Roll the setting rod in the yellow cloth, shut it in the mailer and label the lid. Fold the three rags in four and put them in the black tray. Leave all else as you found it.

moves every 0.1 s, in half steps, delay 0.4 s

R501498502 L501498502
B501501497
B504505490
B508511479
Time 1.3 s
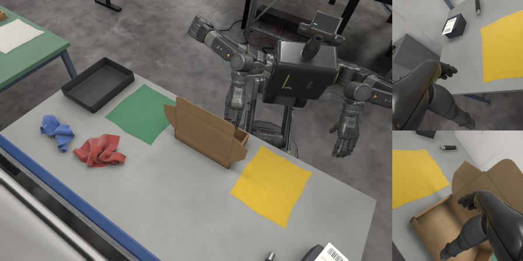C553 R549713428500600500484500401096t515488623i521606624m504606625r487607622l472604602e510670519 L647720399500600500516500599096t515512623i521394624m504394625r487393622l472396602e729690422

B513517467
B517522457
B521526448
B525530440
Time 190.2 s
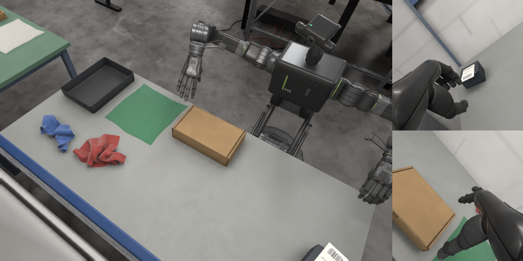C553 R504703458499600492475492404096t520487623i522609623m504654602r483645597l462623585e517695553 L657719342466586461553552567038t515479624i521427625m504426625r488425622l472423609e752710415

L494516458494510505500
L489514462494510505500
L486516465492510506500
L480518467488508510500
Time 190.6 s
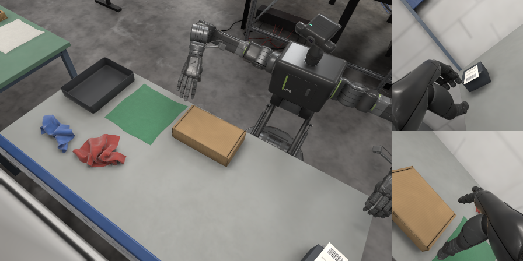C553 R504703458499600492475492404096t520487623i522609623m504654602r483645597l462623585e517695553 L659722332460583460556556561040t515481624i521426625m504425625r488425622l472423609e751710414

L476522468488504513500
L478518477489500512500
L482514484492500509500
L485510489492500506500
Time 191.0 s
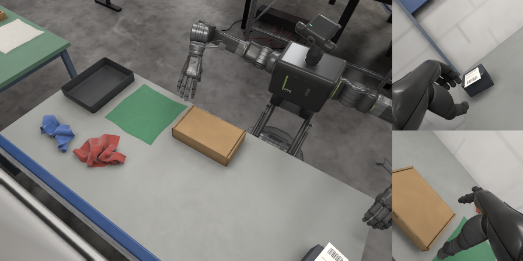C553 R504703458499600492475492404096t520487623i522609623m504654602r483645597l462623585e517695553 L656726323454579460559561553040t515481624i521426625m504425625r488425622l472423609e748709409

L485510489492500506500
L485510489494500508500
L483512489494500508500
L481514490494500508500
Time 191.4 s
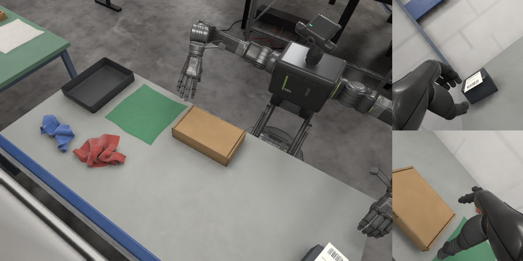C553 R504703458499600492475492404096t520487623i522609623m504654602r483645597l462623585e517695553 L651729318447572455554569548040t515481624i521426625m504425625r488425622l472423609e745710405

L484512490495500507500
L492508494495500504500
hold
hold
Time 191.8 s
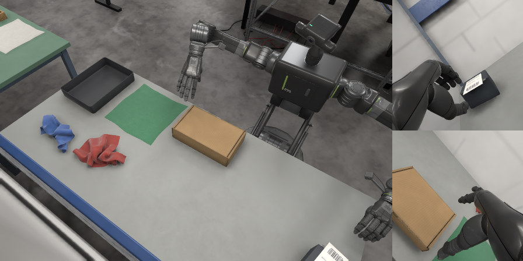C553 R504703458499600492475492404096t520487623i522609623m504654602r483645597l462623585e517695553 L648732315444567452551574544040t515481624i521426625m504425625r488425622l472423609e742714403

hold
hold
hold
L500498503
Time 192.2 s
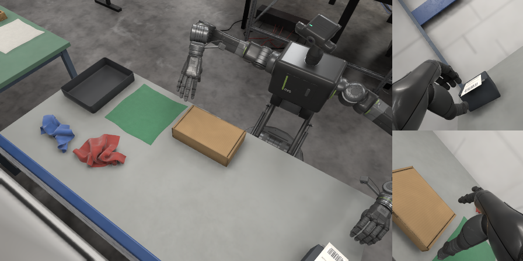C553 R504703458499600492475492404096t520487623i522609623m504654602r483645597l462623585e517695553 L645734313442564450548577542040t515481624i521426625m504425625r488425622l472423609e740720402

L498498504
hold
hold
hold
L495502497498500501500t500498500i500502500m500502500r500503500l500501500
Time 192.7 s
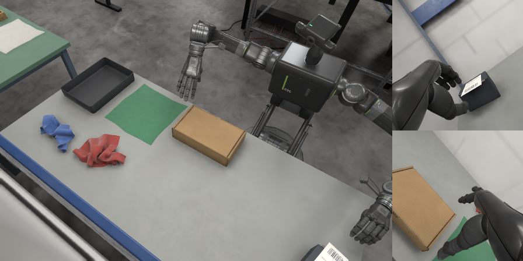C553 R504703458499600492475492404096t520487623i522609623m504654602r483645597l462623585e517695553 L645734313442564450548577542040t515481624i521426625m504425625r488425622l472423609e740720402

L491508492498500504500t500495500i500504500m500504500r500505500l500504500
L484516487495500507500i500504500m500504500
L482518484494500508500i500501500m500501500l500504500
L479520481492500509500t501489498i500505499m500502499
L480516480492500509500t500499500i500501500m500500501
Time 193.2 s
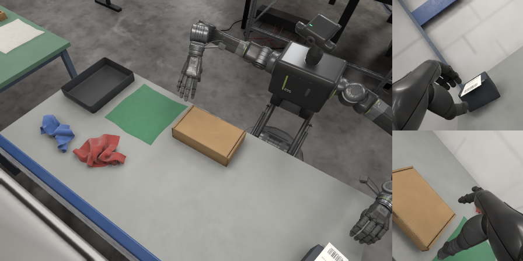C553 R504703458499600492475492404096t520487623i522609623m504654602r483645597l462623585e517695553 L645734313442564449548577542040t515481624i521426625m504426625r488426622l472423609e740721401

L479516481494500508500t500493499i500504500m500502500
L476508481495498507500t499505501i500499501
L475504479494498505500m500501500
L475502479495500504500
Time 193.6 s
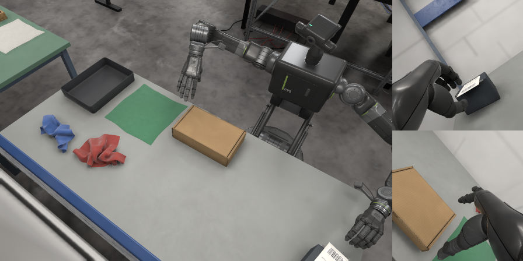C553 R504703458499600492475492404096t520487623i522609623m504654602r483645597l462623585e517695553 L641738310439559447544581539030t515475624i521430625m504429625r488430622l473427609e734733400

L475504479495500504500
L475502479495500504500
L477502482
L484498487500500503500
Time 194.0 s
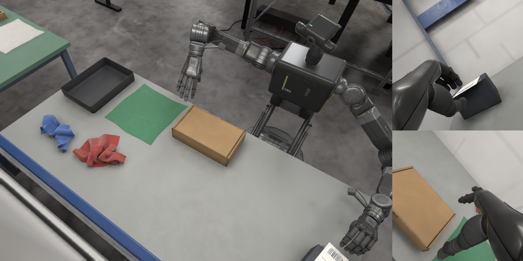C553 R504703458499600492475492404096t520487623i522609623m504654602r483645597l462623585e517695553 L636740305436553444540585535028t515473624i521432625m504431625r488430622l473428609e726744398

L493498495
L498496501498500501500
L501496502
hold
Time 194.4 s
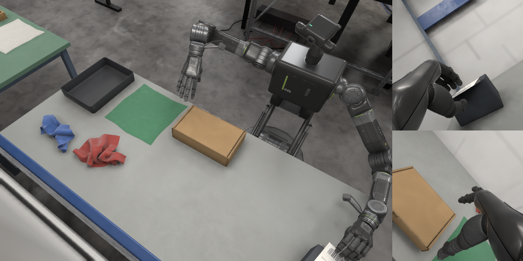C553 R504703458499600492475492404096t520487623i522609623m504654602r483645597l462623585e517695553 L630741300435551444538586533030t515475624i521431626m504431625r488430622l473428609e717750396

hold
hold
L503496500
hold
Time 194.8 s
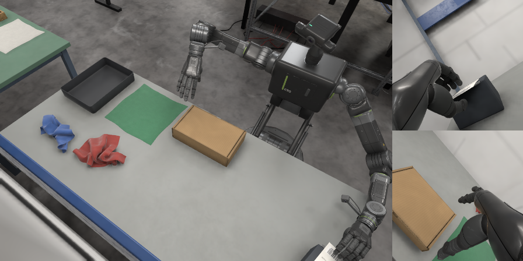C553 R504703458499600492475492404096t520487623i522609623m504654602r483645597l462623585e517695553 L629741300434550443538587533030t515475624i521431626m504431625r488430622l473428609e715751396

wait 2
Lt500495500i500506500m500505500r500505500l500505500
hold
Li500506500m500505500r500505500l500505500
Lt500496500i500506500m500505500r500505500l500506500
Lt500496500i500506500m500505500r500505500
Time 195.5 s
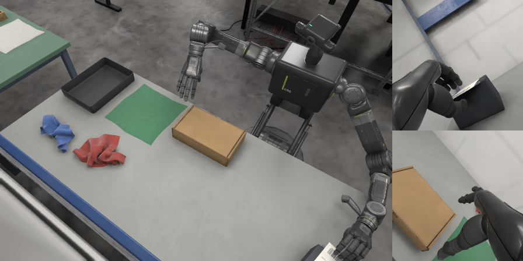C553 R504703458499600492475492404096t520487623i522609623m504654602r483645597l462623585e517695553 L629741299434550443538587533030t515475624i521431626m504431625r488430622l473428609e715751396

Li500506500m500505500r500505500l500506500
Lt500496500i500507500m500505500r500506500l500506500
Lt500496500i500507500m500505500r500505500l500506500
Lt500496500i500506499m500505500r500506500l500506500
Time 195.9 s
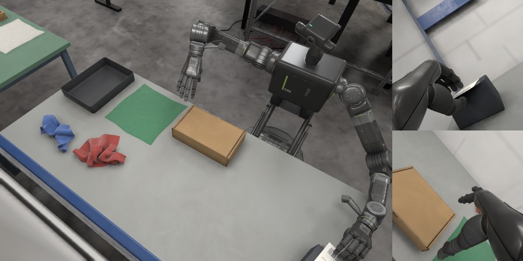C553 R504703458499600492475492404096t520487623i522609623m504654602r483645597l462623585e517695553 L629741299434550443538587533017t515470624i521439626m504437625r488437622l472435609e715750396

Lt500496500i500504499m500505500r500506500l500506500
Lt500495500m500505500
Lt500494500
Lt500496499i499504499m500501499r500505500l500505500
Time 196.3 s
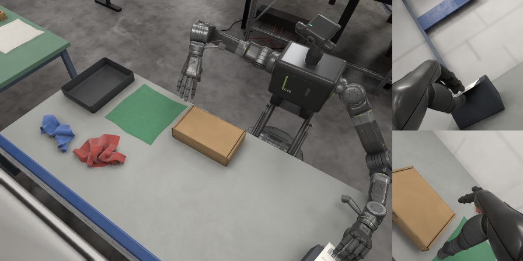C553 R504703458499600492475492404096t520487623i522609623m504654602r483645597l462623585e517695553 L629741299434550443538587533005t515465624i521446626m504443626r488444622l472442610e715750396

Lt501491497i499507498m500502498
L499500498t502486494i499510496m500504497r500503499
Lt502485494r500503498
Lt502484494i499510496m500504498r501504498
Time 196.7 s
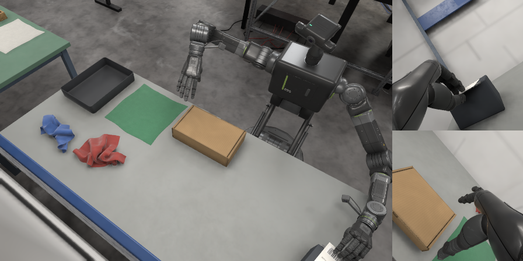C553 R504703458499600492475492404096t520487623i522609623m504654602r483645597l462623585e517695553 L630741300434550443537587533002t515464625i521447626m504447626r488449622l472447610e715750396

Lt501486496r501503498
hold
L499504498m501504499
Lr500502499
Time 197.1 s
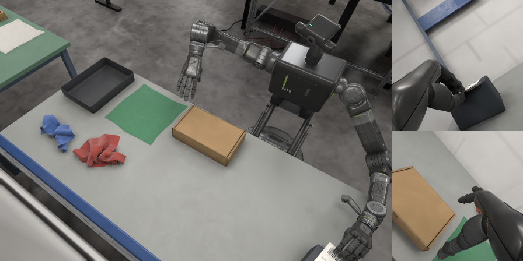C553 R504703458499600492475492404096t520487623i522609623m504654602r483645597l462623585e517695553 L629740299434549443537587532000t515462624i521449626m504448625r487450622l472451610e714751396

hold
hold
hold
hold
hold
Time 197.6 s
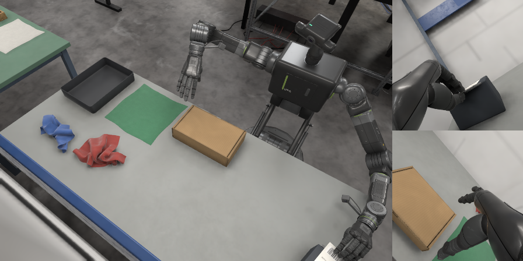C553 R504703458499600492475492404096t520487623i522609623m504654602r483645597l462623585e517695553 L629740299434549443537587532000t515461624i521449626m504448625r487450622l472451610e714751396

hold
hold
L499504498
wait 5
L499500498
L500498500
L501492502
L504490502
L505486503
L507482505
L508480506
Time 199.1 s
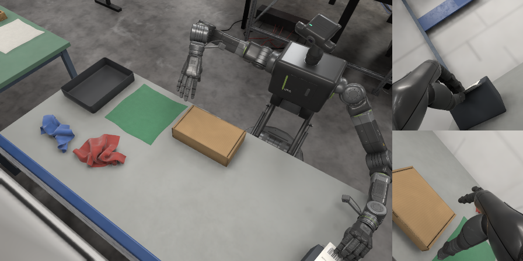C553 R504703458499600492475492404096t520487623i522609623m504654602r483645597l462623585e517695553 L629740299434549443537587532000t515461624i520449626m504449625r487450622l472451610e714750395

L509482508
L506484508
L508484506
L508484506
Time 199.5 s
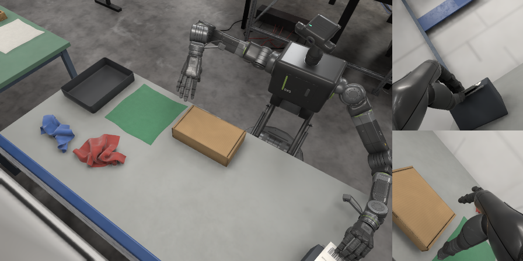C553 R504703458499600492474492404096t520487623i522609623m504654602r483645597l462623585e517695553 L629738299434550443538587533000t515460624i520449626m504449625r487451621l472451610e716748395

L506486508
L509486508
L509486508
L508488509
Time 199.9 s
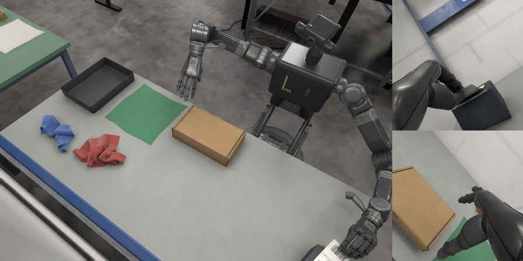C553 R504703458499600492475492404096t520487623i522609623m504654602r483645597l462623585e517695553 L631735301434550443538587533000t515460624i520449626m504448625r487452621l472451610e719745395

L508486506
L509486508
L509486508
L506490508
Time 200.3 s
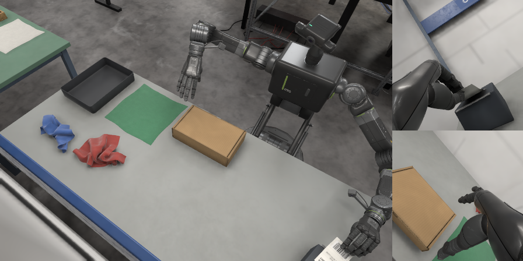C553 R504703458499600492475492404096t520487623i522609623m504654602r483645597l462623585e517695553 L633732302434550443538587533000t515460624i520449626m504448625r487452621l472451610e722743395

L505492506
hold
hold
hold
